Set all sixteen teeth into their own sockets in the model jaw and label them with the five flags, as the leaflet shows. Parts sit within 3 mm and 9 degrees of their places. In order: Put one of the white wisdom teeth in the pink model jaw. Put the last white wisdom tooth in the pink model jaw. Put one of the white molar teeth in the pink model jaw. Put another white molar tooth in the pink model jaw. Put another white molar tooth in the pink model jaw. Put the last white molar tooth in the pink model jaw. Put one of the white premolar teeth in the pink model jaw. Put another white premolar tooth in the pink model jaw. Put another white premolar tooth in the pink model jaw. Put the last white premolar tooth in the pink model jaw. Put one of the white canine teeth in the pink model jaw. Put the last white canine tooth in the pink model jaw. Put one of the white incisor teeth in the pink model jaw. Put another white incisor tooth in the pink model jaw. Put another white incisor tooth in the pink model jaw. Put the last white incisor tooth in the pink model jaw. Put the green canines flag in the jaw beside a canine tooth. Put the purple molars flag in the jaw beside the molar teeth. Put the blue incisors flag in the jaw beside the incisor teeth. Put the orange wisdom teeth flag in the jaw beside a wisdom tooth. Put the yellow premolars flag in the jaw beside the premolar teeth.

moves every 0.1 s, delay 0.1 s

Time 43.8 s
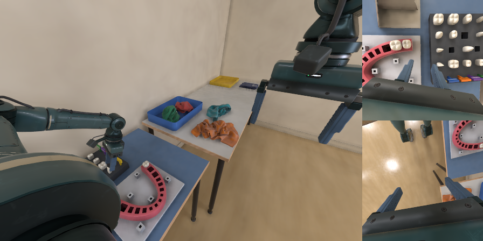C533 R554544306501600500418501558110e593502243 L417625350476594475429500571046e393538309

L481501501501482499500
L481502499501481499500
L481503498502481499500
L481503497502481500500
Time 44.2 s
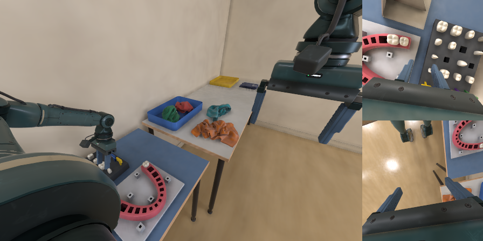C533 R554544306501600500418501558110e593502243 L409625351485595472412501548046e393533307

L482503496502481500500
L482504495502482500500
L482504495502482500500
L482505494502482499500
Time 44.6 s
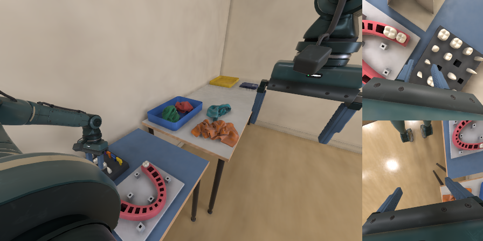C533 R554544306501600500418501558110e593502243 L401627349494596472402500521046e393529305

L482505493502481500500
L483505493502481500500
L483505493502481500500
L483505493502481500500
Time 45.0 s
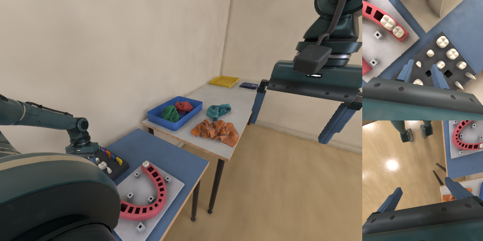C533 R554544306501600500418501558110e593502243 L393629346502597474400500492046e392527304

L483505493501482501500
L483505493501482501500
L483506492502482501500
L483506492502481501500
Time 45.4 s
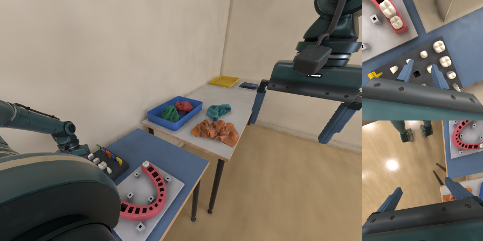C533 R554544306501600500418501558110e593502243 L385631343509597478406500465046e392526302

L484505492502481501500
L483505492502482501500
L483506492501482501500
L483506491501481502500
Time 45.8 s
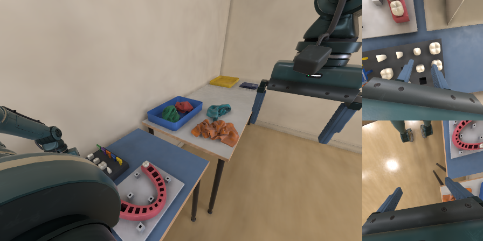C533 R554544306501600500418501558110e593502243 L378633340513598484420501440046e391525301

L484506491501482502500e494504492
L484505492501483502500e493505489
L487506493501485501500e494506491
L488505494501491501500e496504494
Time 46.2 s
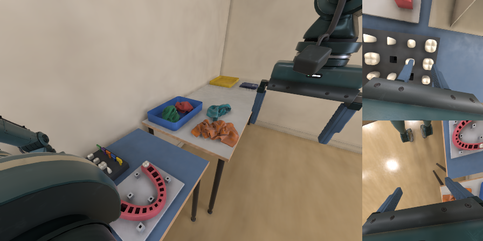C533 R554544306501600500418501558110e593502243 L371636336514598489440500420046e389527298

L491503495e497503496
L494502496e497504497
L497501497e497504497
Le497503496
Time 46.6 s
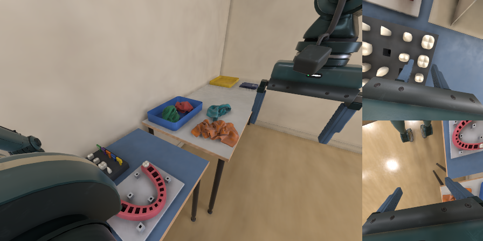C533 R554544306501600500418501558110e593502243 L367638334514599492447500415046e387529295

L499500500
hold
hold
hold
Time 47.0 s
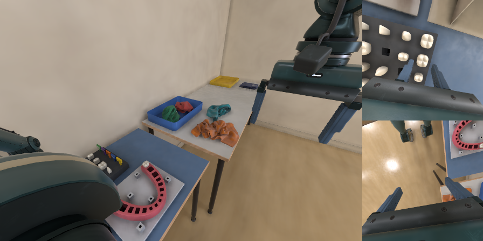C533 R554543306501600500418501558110e593501243 L366638333514599491447500416046e386529294

L500510500499500499506
L499520499e498519505
L499525500
L500524500
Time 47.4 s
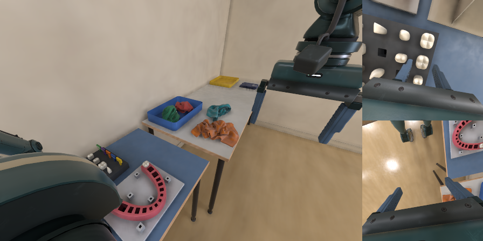C533 R554544306501600500418501558110e593502243 L366643333515598491447500415052e386533296

L500520499
L500514500
L500508500
hold
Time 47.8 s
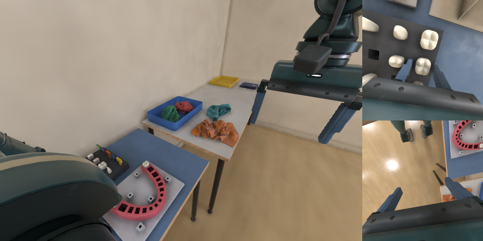C533 R554544306501600500418501558110e593502243 L366651333515598490447500416052e387540300

hold
L500500500
L500500500500500500480
hold
hold
